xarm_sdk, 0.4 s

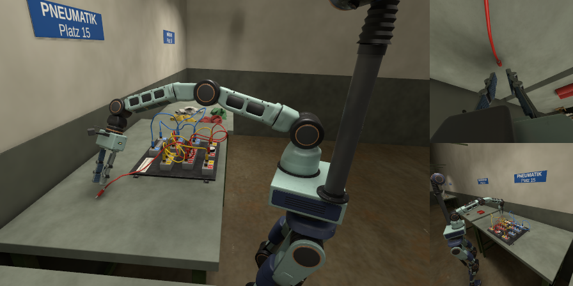R 722 272 957, 6 46 -89, -99 13 0, 28. Base. Camera 22 830 1445, 35 -86 -38, -92 -40 4
arm.set_servo_cartesian([721.6, 271.6, 957.0, -179.9, 27.7, -97.5])
arm.set_gripper_position(175)
base.move(0.0, 0.0, 0.0)

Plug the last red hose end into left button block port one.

arm.set_servo_cartesian([721.7, 271.7, 952.9, -179.5, 27.8, -97.4])
